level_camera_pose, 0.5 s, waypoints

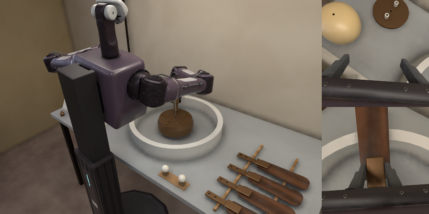R 65 825 1418, 3 87 50, 100 0 -7, 39. L -299 709 1492, 10 84 53, 99 -1 -17, 110. Base. Camera 944, -2 53 85, 100 4 0
R516706604503587550600500493039 L425677623510584553599499483110 B500500500

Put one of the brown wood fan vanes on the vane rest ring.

R516708604503586551600500494000
